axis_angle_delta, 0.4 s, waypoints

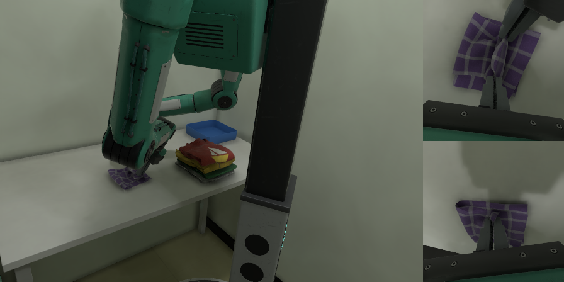R 457 -171 35, -14 43 -89, -47 -83 -32, 4. L 375 -133 37, 40 8 -91, -31 -93 -21, 2. Base. Camera -182 719 603, 29 -88 -38, -93 -35 9

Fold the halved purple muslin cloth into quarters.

right position: -0.6 -1.7 -0.5; gripper: 0.6
left position: -0.6 -1.6 -0.6; rotation: -0.20 0.98 0.06 0.1; gripper: 0.0
